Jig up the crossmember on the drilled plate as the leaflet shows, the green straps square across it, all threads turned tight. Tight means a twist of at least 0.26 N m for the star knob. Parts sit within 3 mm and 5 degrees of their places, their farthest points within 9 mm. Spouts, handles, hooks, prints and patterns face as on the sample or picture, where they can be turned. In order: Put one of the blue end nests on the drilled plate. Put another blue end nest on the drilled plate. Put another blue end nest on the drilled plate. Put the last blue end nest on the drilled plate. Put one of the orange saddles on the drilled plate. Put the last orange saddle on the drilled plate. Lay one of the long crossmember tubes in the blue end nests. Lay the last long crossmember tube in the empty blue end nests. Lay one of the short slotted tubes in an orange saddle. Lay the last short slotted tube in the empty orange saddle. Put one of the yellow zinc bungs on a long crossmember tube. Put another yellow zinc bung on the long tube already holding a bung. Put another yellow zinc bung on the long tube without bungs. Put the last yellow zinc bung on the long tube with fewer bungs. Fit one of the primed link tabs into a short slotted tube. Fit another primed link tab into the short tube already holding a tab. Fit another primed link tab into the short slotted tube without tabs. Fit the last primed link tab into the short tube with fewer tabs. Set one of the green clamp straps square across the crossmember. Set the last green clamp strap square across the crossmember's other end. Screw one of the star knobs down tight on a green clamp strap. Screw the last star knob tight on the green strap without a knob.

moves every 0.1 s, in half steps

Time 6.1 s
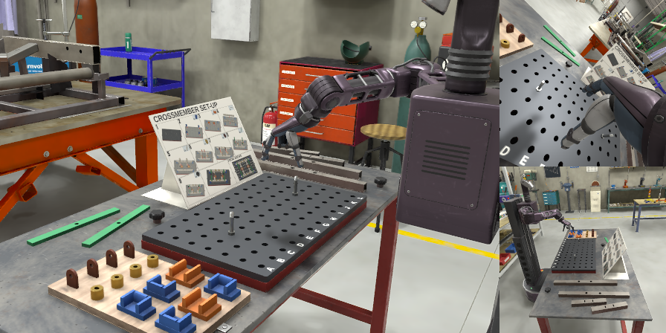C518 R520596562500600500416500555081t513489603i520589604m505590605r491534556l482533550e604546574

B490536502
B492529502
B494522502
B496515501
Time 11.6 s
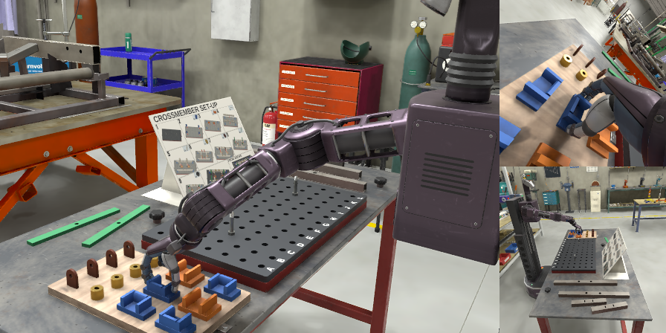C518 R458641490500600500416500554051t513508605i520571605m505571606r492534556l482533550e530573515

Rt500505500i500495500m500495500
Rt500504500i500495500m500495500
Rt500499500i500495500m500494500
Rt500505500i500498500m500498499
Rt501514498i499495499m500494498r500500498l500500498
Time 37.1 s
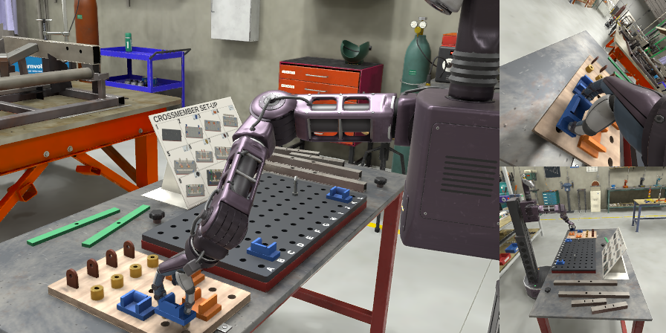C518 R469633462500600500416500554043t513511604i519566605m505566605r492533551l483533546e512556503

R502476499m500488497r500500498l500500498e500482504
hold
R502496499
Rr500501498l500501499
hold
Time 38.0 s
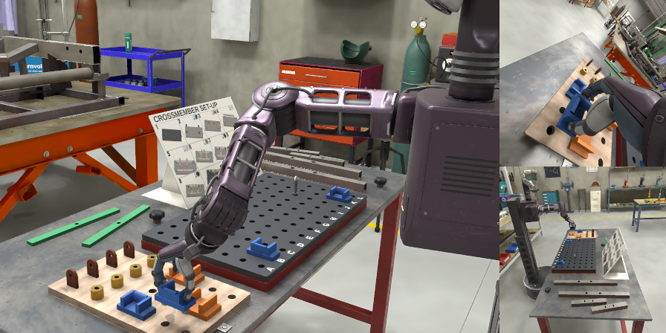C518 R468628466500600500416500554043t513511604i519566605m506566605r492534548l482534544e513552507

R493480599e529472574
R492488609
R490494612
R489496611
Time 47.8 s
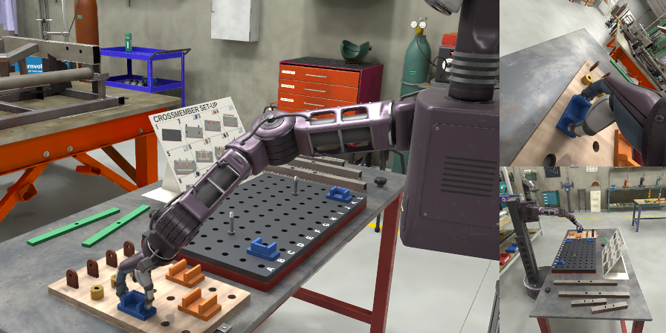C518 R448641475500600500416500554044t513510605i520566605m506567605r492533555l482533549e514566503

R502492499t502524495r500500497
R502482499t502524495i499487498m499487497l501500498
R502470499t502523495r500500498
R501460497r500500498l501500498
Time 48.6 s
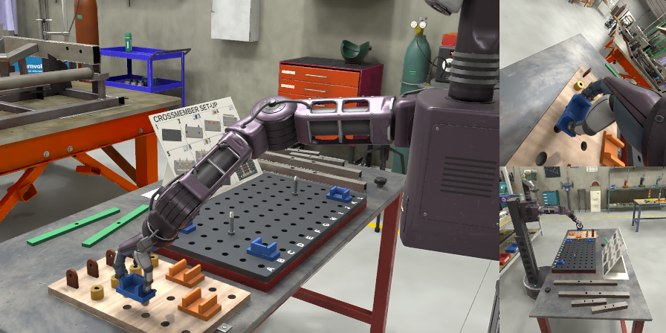C518 R448632475500600500416500554043t513512604i520566605m505567605r492533550l482533545e513559505

hold
hold
R503478501
R506454506r500501499l500501500
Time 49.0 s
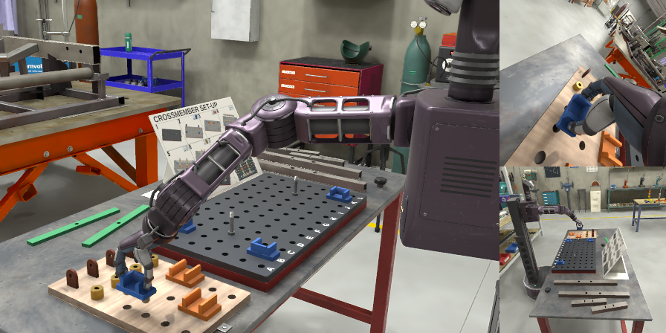C518 R448629475500600500416500554043t513511605i520566605m506567605r492533549l482533544e513558506

R517432527500502500500
R530426547
R542438575500504500500e535442579
R552460590500504500500
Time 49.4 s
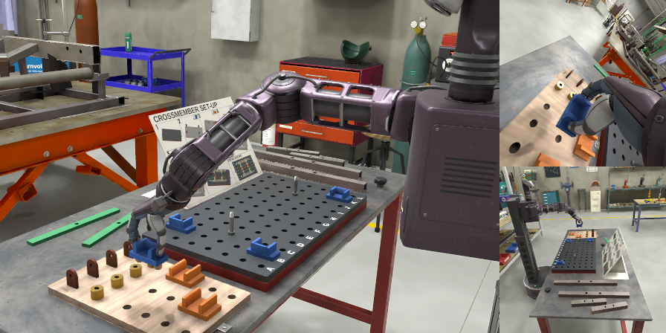C518 R453617484500600500416500555043t513512605i520566605m506567605r492534548l482534544e517549517

R555480600502506499500
R556490602502506499500
R559498602e566486584
R558498600500504500500
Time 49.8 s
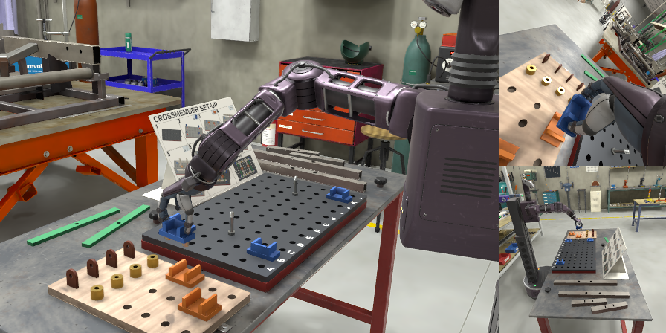C518 R464615504500600500418500558043t513512605i520566605m506567605r492534548l482534544e529545534

R558498600500506500500
R558498600502506499500
R558500600501504497500e579496559
R556498602502504499500e583494554
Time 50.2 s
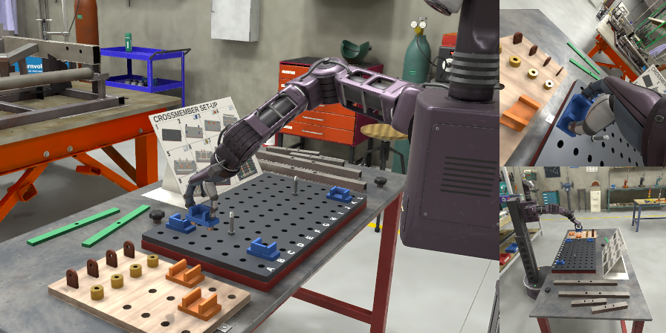C518 R477615527500600500420500561043t513512605i520566605m506567605r492534548l482534544e545544548

R557498599500506500500e587500549
R557498599500506500500
R557500599500506500500e593518539
R556498602502506499500e590522531
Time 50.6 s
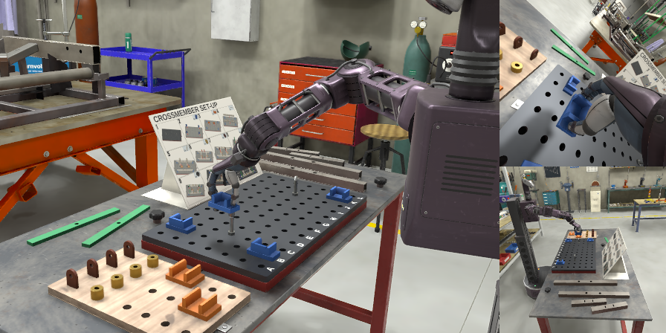C518 R488615547500600500423500564043t513512605i520566605m506567605r492534548l482534544e562545557

R556498602e589520525
R555500600502504499500e582512517
R557508599500506500500e576510512
R555518595
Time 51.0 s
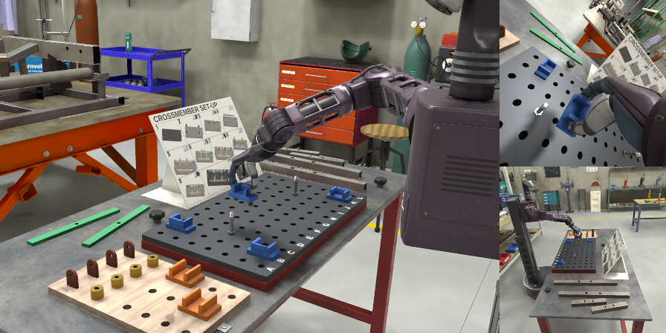C518 R499616568500600500425500566043t513512605i520566605m506567605r492534548l482534544e579548561

R546536582500504500500
R534548561
R521554537502502499500
R508548514
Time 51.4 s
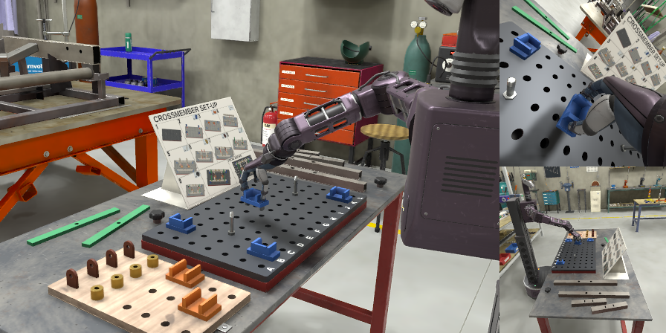C518 R505625579501600500426500567043t513512605i520566605m506567605r492534548l482534544e584552561

R503530501
hold
R501500497
hold
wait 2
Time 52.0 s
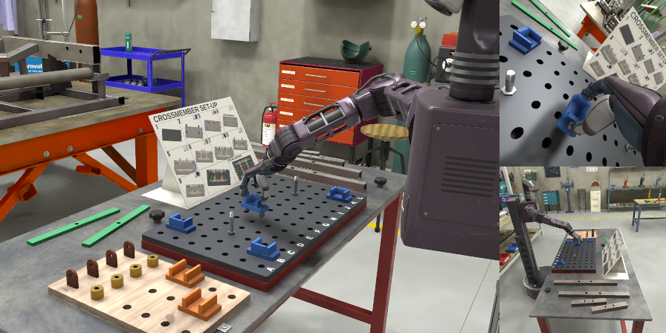C518 R506628579501600500426500567043t513512605i520566605m506567605r492534548l482534544e583553561

hold
R498496497
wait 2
Rt503524495r500501499l500501499
hold
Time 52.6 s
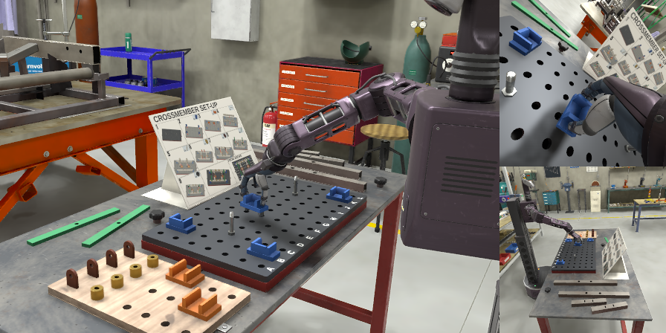C518 R505628579501600500426500567043t513512605i520566605m506567605r492534548l482534544e583553561

hold
B499498502
Rt501524495r499501500 B496490507
B491479514
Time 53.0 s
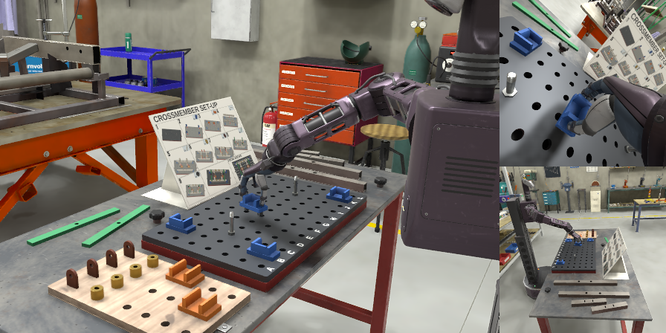C518 R505628579501600501425500567043t514511605i520566605m506566605r492535547l482535543e583553563

B487468521
B484459526
B481452531
B479447535
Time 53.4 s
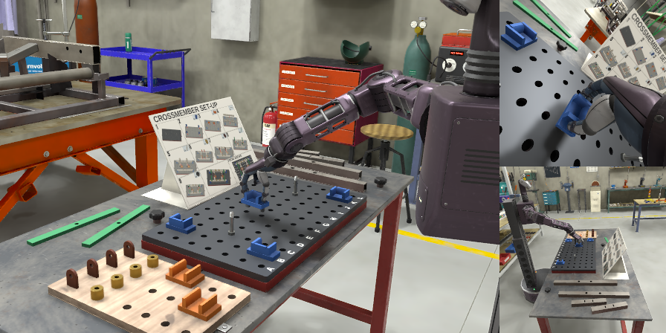C518 R506628587501600500421500561043t514511605i520566605m506566605r491535547l482535543e585553575

B478445537
B479446536
B480448534
B482452532
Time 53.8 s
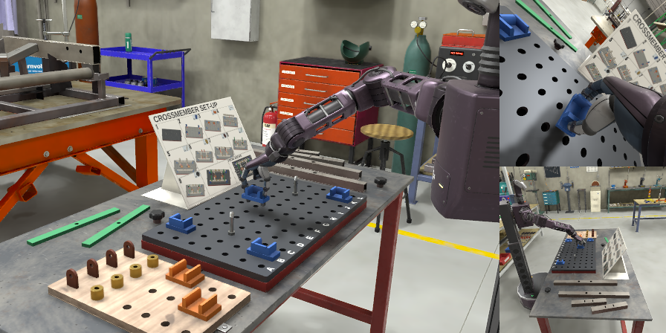C518 R506628597500600501415500552043t514511605i520566605m506566605r491535547l482535543e585553594

B484459527
B487469521
B491479514
B496490507
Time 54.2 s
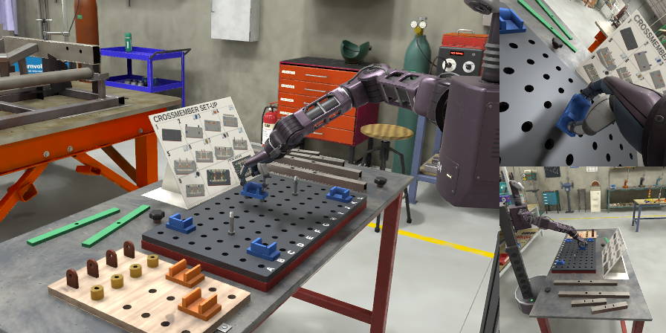C518 R505628603500600500412500547043t514511605i520566605m506566605r491535547l482535543e585553605

hold
hold
hold
hold
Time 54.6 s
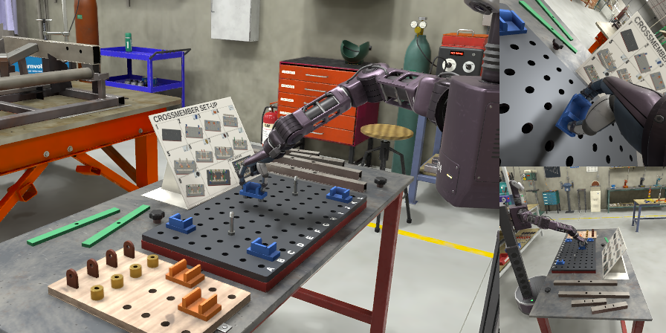C518 R505628602501600501411500546043t514511605i520566605m506566605r491535547l482535543e584553605

R506492517
R510482534500502500500
R517480560t500524495
R520486582500504500500
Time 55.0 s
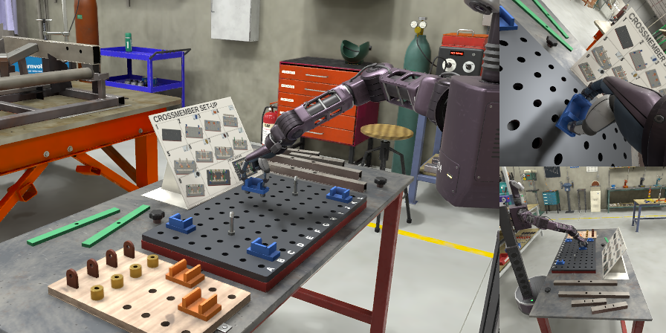C518 R506626609501600501412500547043t513511605i520566605m506566605r491535547l482535543e588553606

R524492596
R524494603501504502500
R526498606503506501500
R527500603
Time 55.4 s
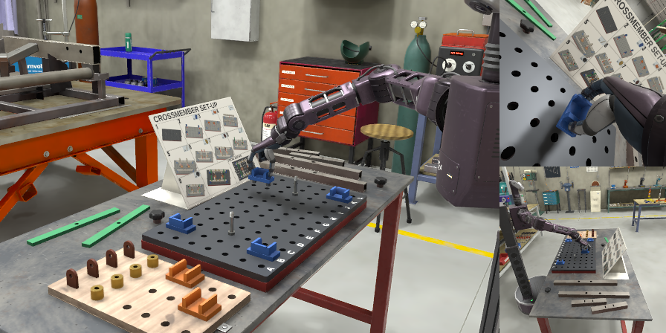C518 R511625629500600501413500549042t512511605i520566605m506566605r491535547l482535543e592553608

R526502599502504499500
R523504594500504500500
R519510580501504502500
R515516561
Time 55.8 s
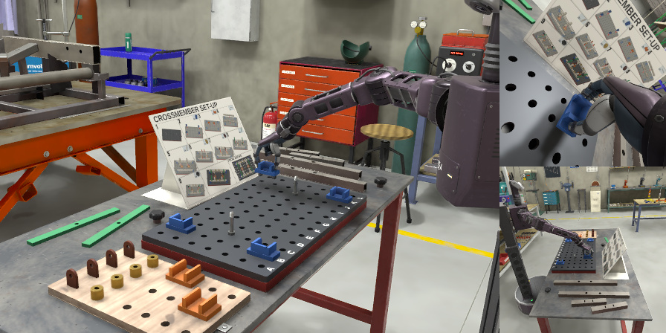C518 R516626648500600500414500552042t512511605i520566605m506567605r491535547l482535543e590555607

R509520537503502501500
R506522517
R504516502
R502508499
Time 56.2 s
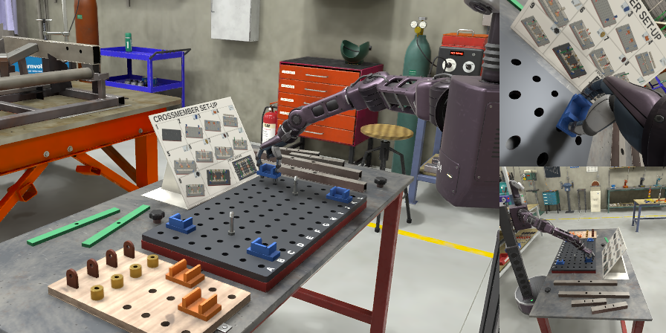C518 R517630654500600501415500553042t512511605i520566605m506567605r491535547l482535543e586559606

R500500496500500500500
hold
R502498496
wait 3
Rt503524495
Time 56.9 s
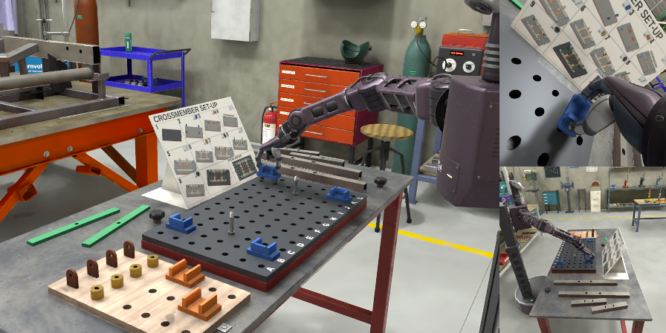C518 R517631654500600501415500553042t512511605i520566605m506567605r491535547l482535543e586559605

hold
R501496494
hold
hold
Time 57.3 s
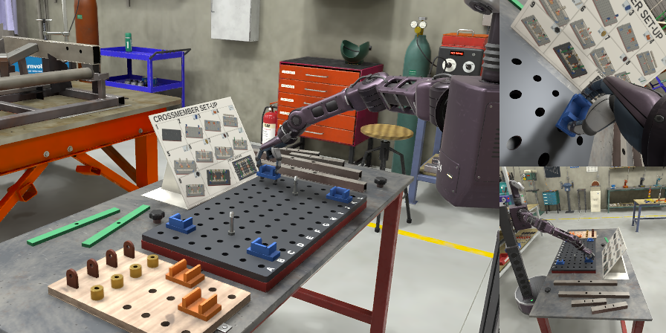C518 R517631654500600501415500553043t514511605i520566605m506566605r491535547l482535543e586559606

hold
R502502496
R502504496
R502508496
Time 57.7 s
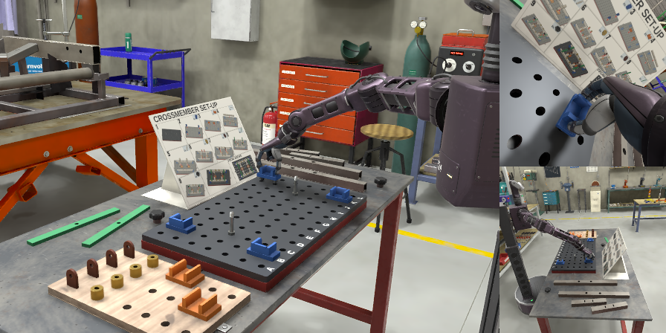C518 R517632654500600501415500553043t514511605i520566605m506566605r491535547l482535543e586559606

R502510496
R502514496
R502516496
R501516494
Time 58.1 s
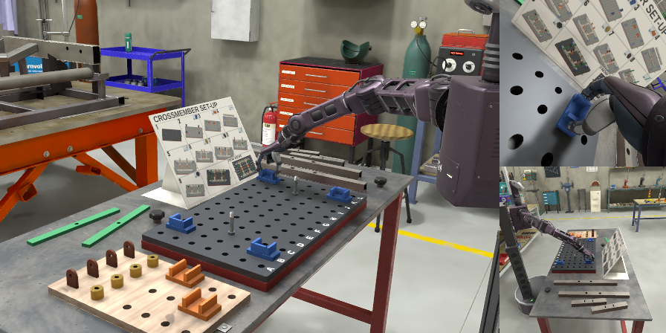C518 R517634654500600501415500553043t514512605i520567605m506566605r491535547l482535543e585561605

R501514497
Rt501524495
R502500496
hold
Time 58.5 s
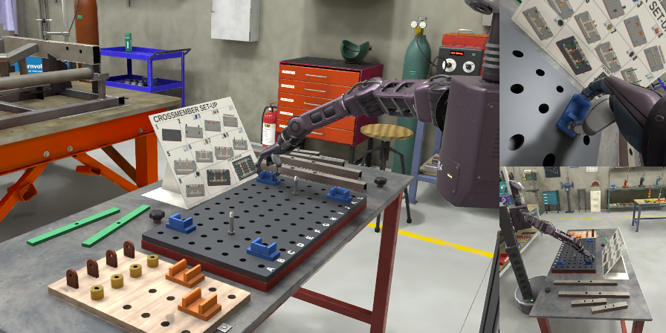C518 R517636654500600501415500553043t513512605i520566605m506566605r491535547l482535543e584562604

hold
Rt500518497i499491499m500491498
Rt500506500i500497500m500497500
Rt500499500i500501500m500501500
Rt500497500i500503500m500503500
Rt500495500i500505500m500505500
Rt500493500i500506500m500506500r500500503l500499503
Rt499496500i500504500r500499503
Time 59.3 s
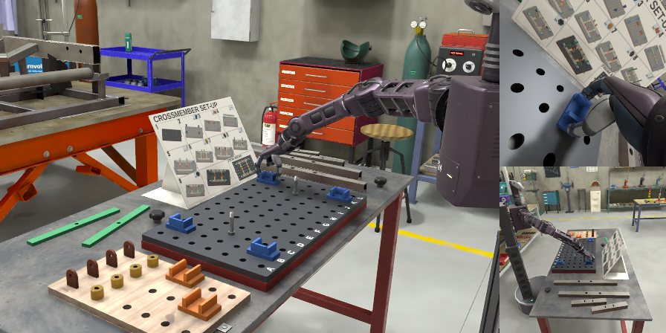C518 R517637654500600501415500553051t513507605i520571605m506571605r491535547l482535543e584562604

Rt499499500i500501500r500499506l501498505
R501494497t499499500i500501500l500500503
R501476497r500499504
R501456490r500500502l500500501
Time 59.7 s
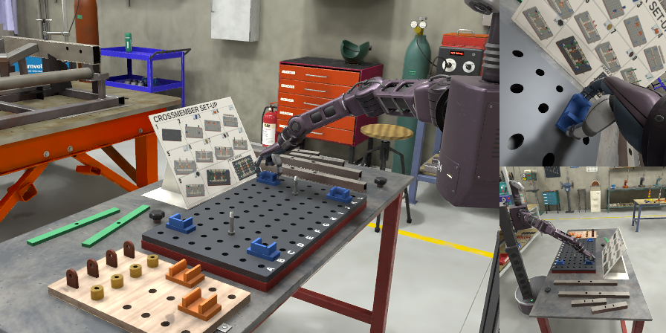C518 R517636654500600501415500553058t512504605i520574605m506574605r491534553l482534548e584562605

R495454458l500500501
R486462421497500499500r500500501
R481476394t500501500l500500501
R478486386500502500500
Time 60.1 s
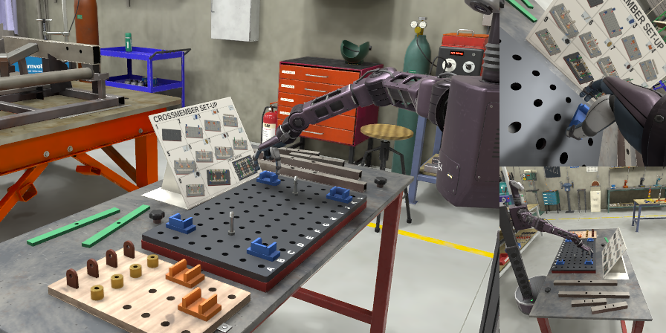C518 R516628644501600500415500553059t512503605i520574605m506574605r491534555l481534549e591555607

R478494382
R477498380
R478500382
R477500384
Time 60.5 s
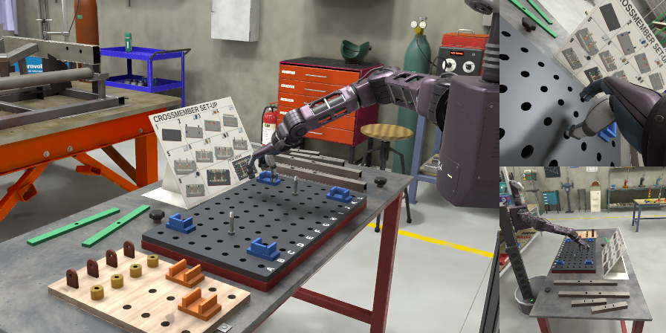C518 R511627619500600501415500553058t512504605i520574605m506574605r491534555l481534549e592554607

R477500384
R475500381
R474500382e444496483
R473500385e436496476
